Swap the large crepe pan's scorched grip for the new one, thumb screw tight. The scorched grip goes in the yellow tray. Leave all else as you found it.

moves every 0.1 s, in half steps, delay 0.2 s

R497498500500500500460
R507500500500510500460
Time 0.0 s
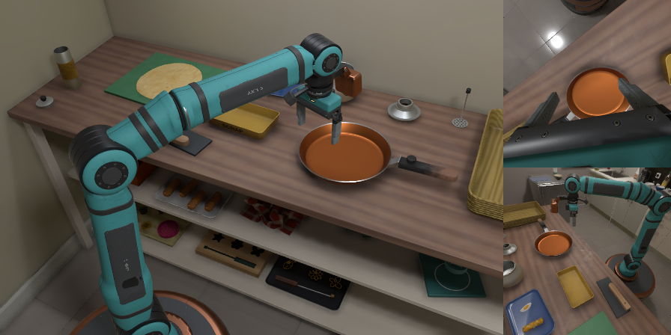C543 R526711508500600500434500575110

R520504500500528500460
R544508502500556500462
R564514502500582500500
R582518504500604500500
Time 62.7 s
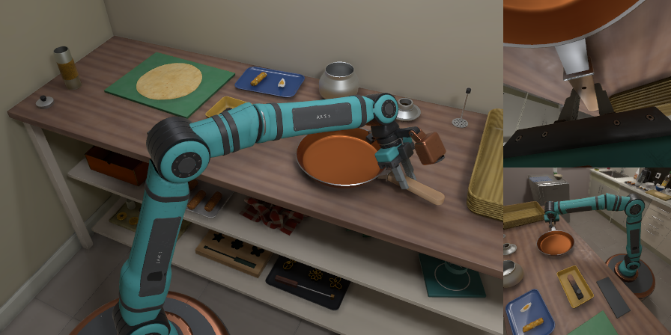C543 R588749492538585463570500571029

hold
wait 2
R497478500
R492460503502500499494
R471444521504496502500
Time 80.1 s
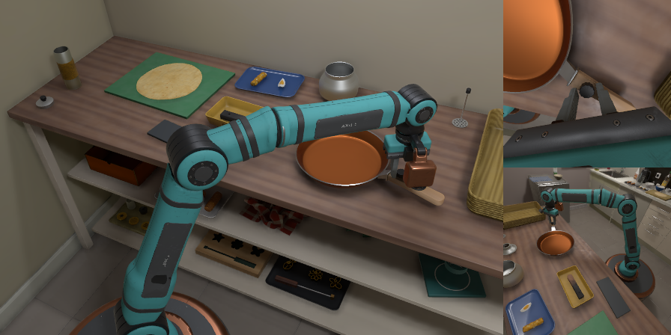C543 R583744497499600500599501516034

R498498501499364498500
R498498501500364500500
R497496502500364500500
R497496502502364499500
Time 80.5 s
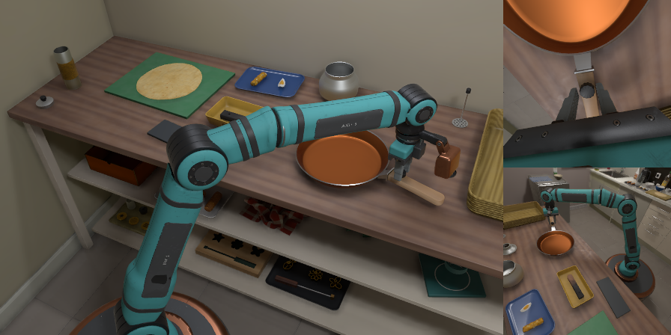C543 R583744497500600500558501582034

R497496502502364499500
R496496501500362500500
R497498500500362500500
R496498501500364500500
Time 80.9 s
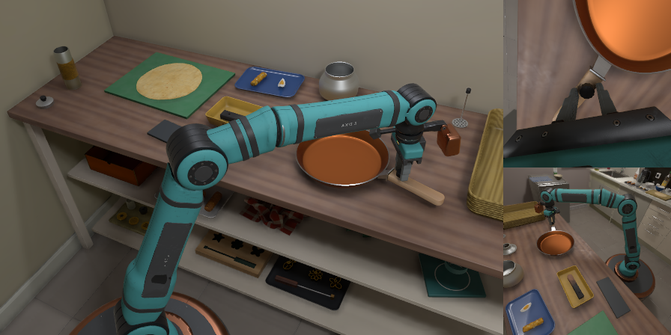C543 R583744498500600500482500598034

R497496500501364502500
R497496500501364502500
R497496500501364502500
R497498500500364500500
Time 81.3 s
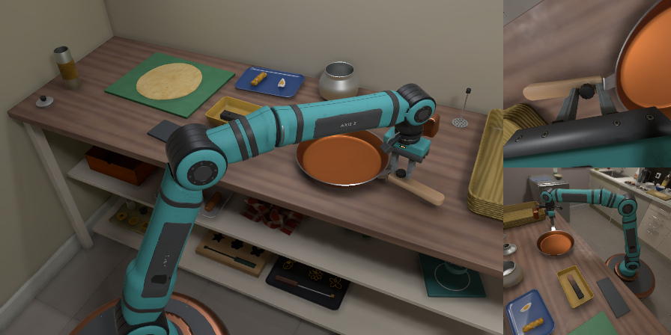C543 R583744498500600500417500555034

R496496501500364500500
R497498500500364500500
R497498500500364500500
R497498500500370500500
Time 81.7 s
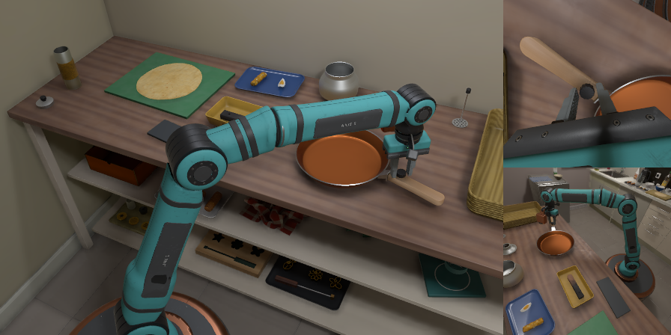C543 R583744498500600500402500479034

R497496500500408500500
R497496500500450500500
hold
R497498500500496500466
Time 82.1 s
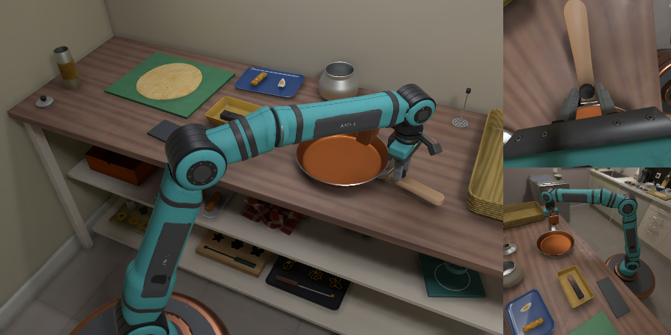C543 R583744498500600500441500419034

hold
hold
hold
hold
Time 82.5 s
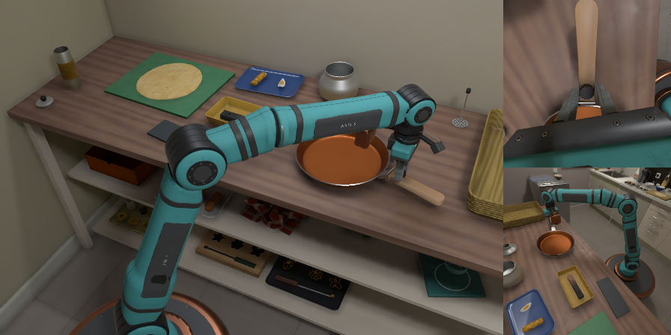C543 R583744498500600500448500415034

hold
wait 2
R498496501500544500500
R497498500500588500500
R497498500500622500500
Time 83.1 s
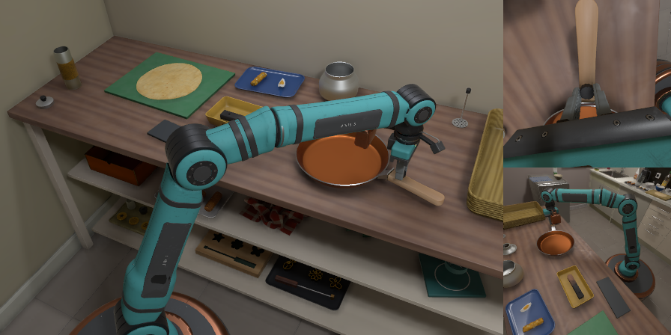C543 R583744498500600500448500415024

R497498500500632500500
R497498500500636500500
R497498500500636500500
R497498500500636500500
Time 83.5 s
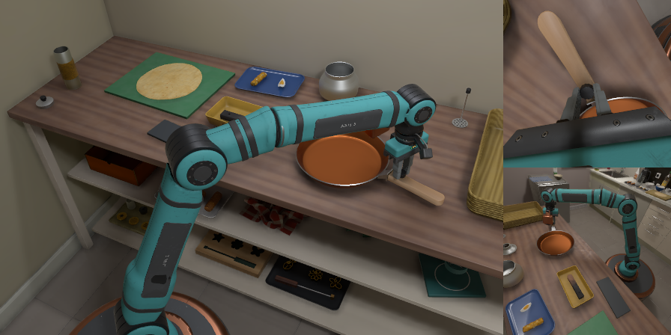C543 R583744498500600500409500458024

R497498500500636500500
R497498500500636500500
R497498500500636500500
R497498500500638500500
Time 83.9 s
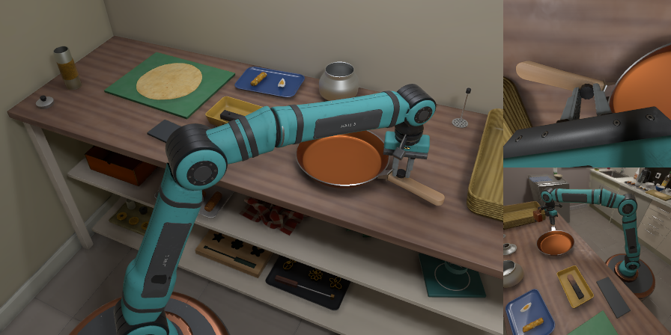C543 R583744498500600500407500536024

R497498500500638500500
R497498500500636500500
R497498500500636500500
R497498500500636500500
